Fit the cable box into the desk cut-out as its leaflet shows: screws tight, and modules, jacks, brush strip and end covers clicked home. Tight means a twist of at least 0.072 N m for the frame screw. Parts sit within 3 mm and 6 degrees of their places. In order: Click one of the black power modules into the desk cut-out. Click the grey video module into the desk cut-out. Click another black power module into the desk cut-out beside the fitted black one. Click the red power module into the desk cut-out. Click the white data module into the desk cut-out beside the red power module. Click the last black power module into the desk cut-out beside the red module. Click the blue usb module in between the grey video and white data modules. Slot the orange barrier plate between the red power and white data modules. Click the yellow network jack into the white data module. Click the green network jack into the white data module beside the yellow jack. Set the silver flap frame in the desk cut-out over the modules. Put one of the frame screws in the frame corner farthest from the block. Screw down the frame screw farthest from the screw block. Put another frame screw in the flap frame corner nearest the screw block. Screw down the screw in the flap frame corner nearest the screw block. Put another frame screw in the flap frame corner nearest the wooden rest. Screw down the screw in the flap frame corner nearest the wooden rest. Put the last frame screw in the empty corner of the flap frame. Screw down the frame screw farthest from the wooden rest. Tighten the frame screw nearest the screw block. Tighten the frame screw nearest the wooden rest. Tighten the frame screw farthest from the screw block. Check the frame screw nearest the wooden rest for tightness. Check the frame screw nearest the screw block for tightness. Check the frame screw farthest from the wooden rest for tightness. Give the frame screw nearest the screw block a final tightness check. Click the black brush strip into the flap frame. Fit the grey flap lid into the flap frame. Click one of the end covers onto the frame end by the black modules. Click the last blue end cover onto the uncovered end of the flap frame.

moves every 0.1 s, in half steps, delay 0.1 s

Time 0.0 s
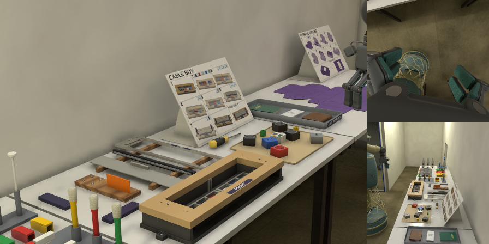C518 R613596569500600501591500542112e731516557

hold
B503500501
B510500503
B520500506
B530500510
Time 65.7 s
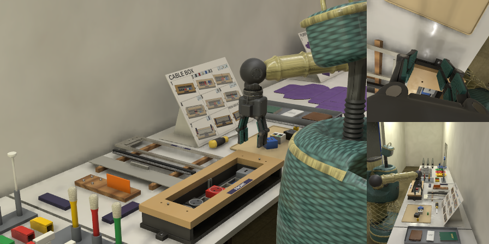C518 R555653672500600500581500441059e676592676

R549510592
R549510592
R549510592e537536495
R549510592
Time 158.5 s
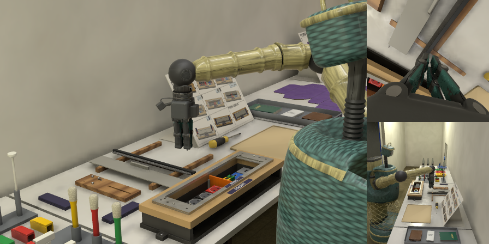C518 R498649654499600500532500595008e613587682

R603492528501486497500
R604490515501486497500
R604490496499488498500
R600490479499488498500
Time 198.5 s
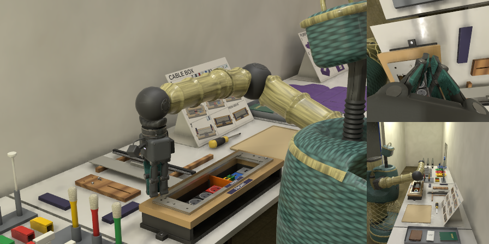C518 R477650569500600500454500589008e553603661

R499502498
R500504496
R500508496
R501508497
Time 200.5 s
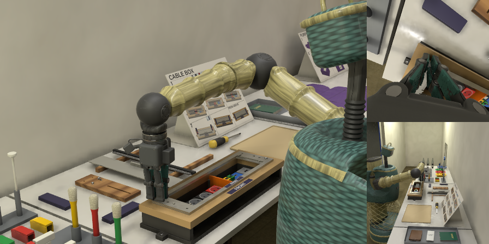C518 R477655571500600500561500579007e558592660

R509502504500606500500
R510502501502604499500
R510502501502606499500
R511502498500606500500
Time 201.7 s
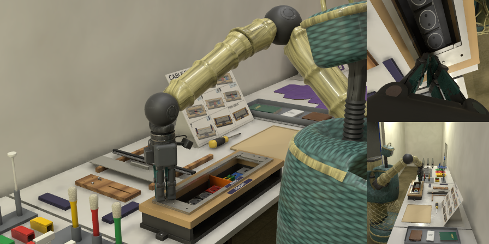C518 R482655569500600500502500400007e570553638

R495502489500614500500
R494502490502614499500
R492502491503616501500
R491502494503616501500e505438392
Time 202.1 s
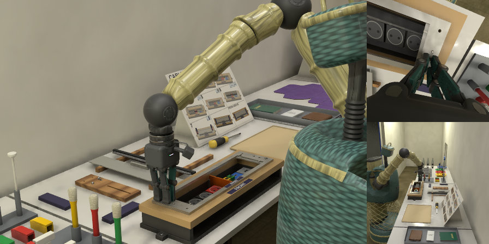C518 R481655567500600499424500435007e572539620

R491502496502616499500e502444387
R490502499502616499500
R491500501503584501500
R497500502503536501500
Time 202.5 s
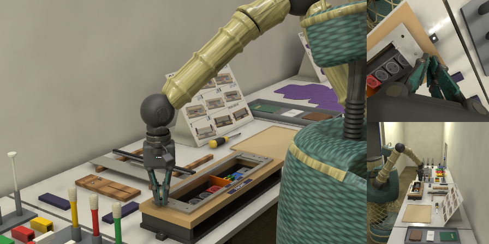C518 R479655566500600499400500508007e573529599

R498500501502508499500
hold
R501500502500498500510
hold
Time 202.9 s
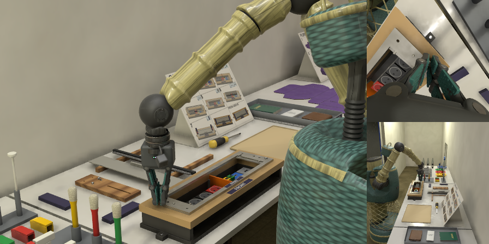C518 R479655566500600499401500512008e573529598

R501502502500496500500e500506514
R502500499502476499500e497520552
R504494500500446500500
R506492501498428501500
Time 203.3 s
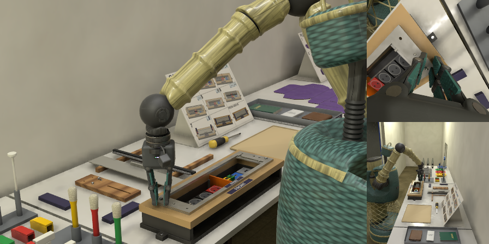C518 R480654567500600500400500492018e573533608

R508492502500412500500
R508494502500396500500
R509498506497388499500
R508500509497386499500e492562588
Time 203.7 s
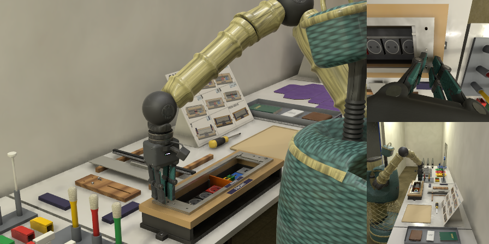C518 R481653567500600500426500433018e572540622

R505500508500394500500e491558572
R502500506500406500500e489554561
R500502507500412500500e493540542
R500502507500404500500
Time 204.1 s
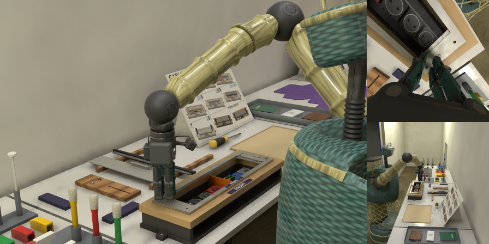C518 R482653570500600500503500400018e570555641

R499500506500396500500e489558550
R495502510499392498500
R494502509499390498500
R492500505500392500500
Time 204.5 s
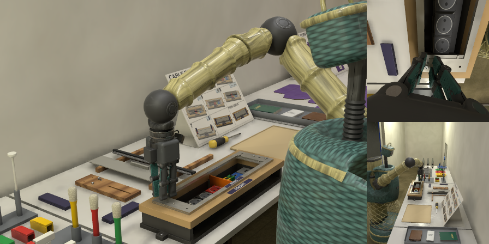C518 R481653571500600500575500433018e567569652

R490500504498394501500
R491500501498396501500
R491500501500396500500
R490500499500396500500
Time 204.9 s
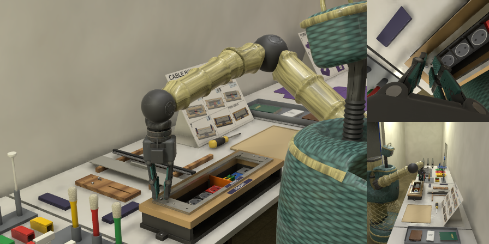C518 R479653572500600500600500508018e563582658

R491502496500394500500
R491504494500396500500
R492504491500396500500
R495506492500394500500
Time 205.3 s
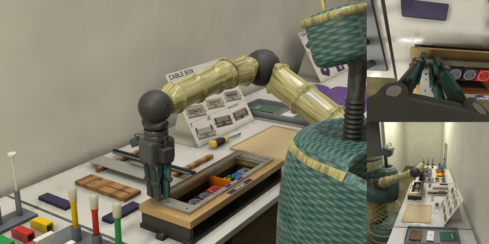C518 R477653571500600500571501571018e559591661

R496506490500394500500
R496504490500396500500
R498502489500396500500
R501502490500396500500
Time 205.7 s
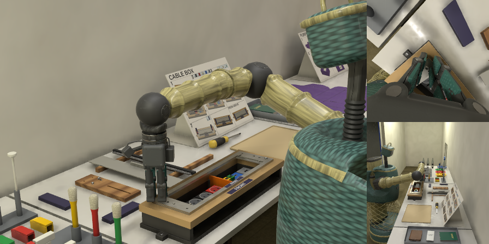C518 R477654569500600500498500600018e554602662

R505504492500420500500
R501506494500462500500
hold
R500504500
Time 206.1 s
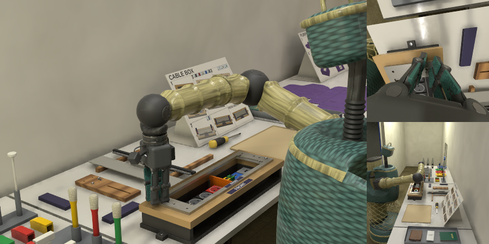C518 R477655568500600500453500588018e552608662

R500504500500500500500
hold
hold
R500502500
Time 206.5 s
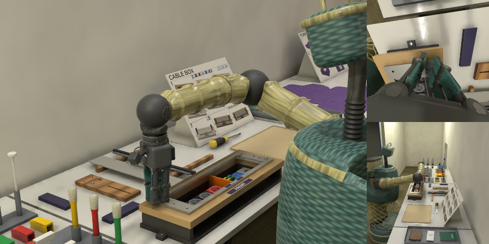C518 R477655568500600500452500588018e552608662

R500500500500502500491
R500498500500504500491
R500498500500512500485
R499498503500546500500
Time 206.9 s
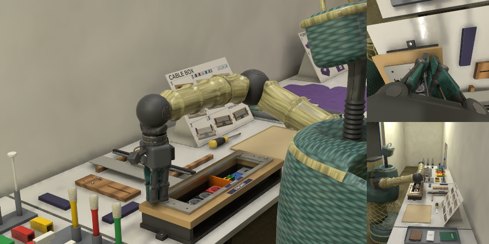C518 R477655568500600500456500590008e552607662

R499498506500584500500
R500498507500604500500
R503500508500608500500e515464498
R504500507502608499500e517460497
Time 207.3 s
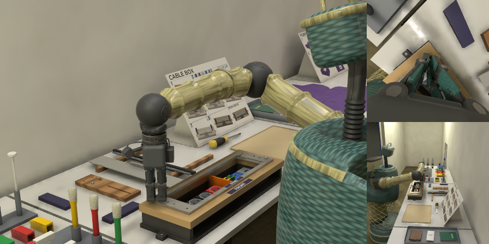C518 R477655570500600500516500599007e554601662

R506500506500606500500
R508500505500606500500
R509500504500606500500
R510500501502608499500
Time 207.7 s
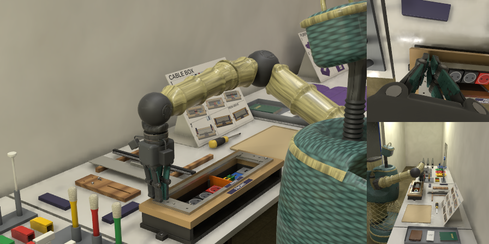C518 R478655572499600500582501558007e558592661

R512500500502608499500
R511500498500606500500
R511500495500606500500
R510500494500606500500
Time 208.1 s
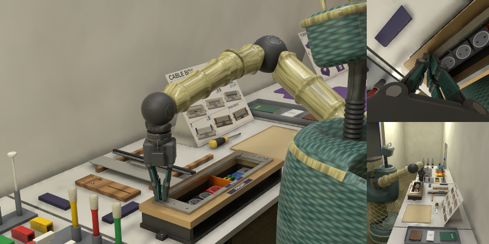C518 R480655572500600500596501471007e564577656

R509500492500608500500
R508500490500610500500
R505500490500612500500
R504500488502612499500
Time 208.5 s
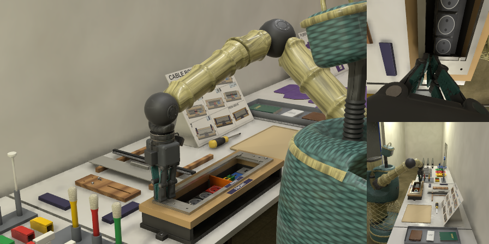C518 R482655571500600500543500410007e568563648

R501500487502610499500
R500500488500612500500
R497500488500616500500
R495500489502616499500
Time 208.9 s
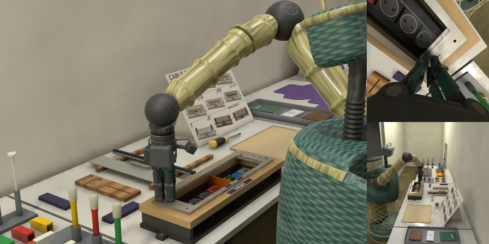C518 R482655569500600499469499405007e570552638

R492500491502614499500e508432405
R491500494503614501500
R491500496503616501500
R489498498502616499500
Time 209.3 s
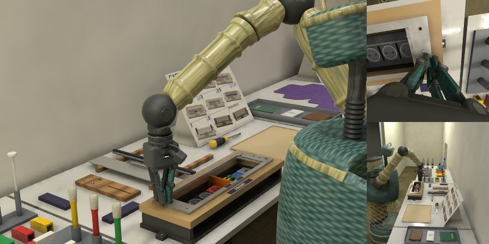C518 R480655567500600499407500463007e572538618

R493498500502584499500
R497498499503536501500
R500498500503508501500
hold
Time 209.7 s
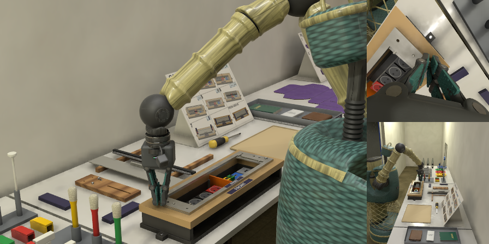C518 R479655566500600500401500512007e573531603

R501498502500500500510
R501498502500498500500
R500500500502496499500e497506514
R502498499500466500500e496518545
